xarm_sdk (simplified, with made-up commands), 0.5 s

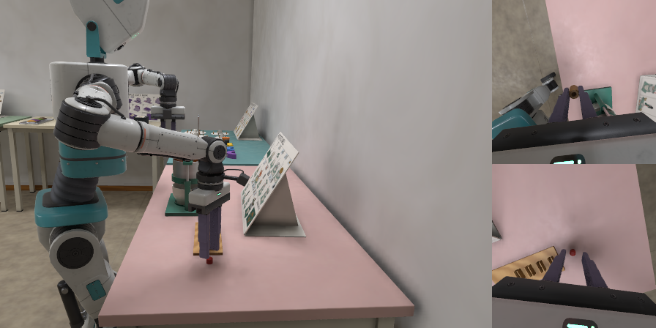R 268 -483 41, 0 0 -100, -78 -63 0, 41. L 339 156 183, 0 1 -100, 93 -36 0, 23. Base. Camera -62 -1310 474, 45 87 -23, 89 -45 4
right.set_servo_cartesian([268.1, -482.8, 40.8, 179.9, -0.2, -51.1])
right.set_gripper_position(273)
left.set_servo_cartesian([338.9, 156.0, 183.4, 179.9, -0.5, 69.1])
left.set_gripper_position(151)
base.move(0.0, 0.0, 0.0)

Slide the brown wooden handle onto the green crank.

right.set_servo_cartesian([268.1, -482.8, 41.0, 180.0, -0.1, -51.1])
left.set_servo_cartesian([317.3, 59.7, 281.2, 180.1, -0.2, 69.1])
left.set_gripper_position(77)
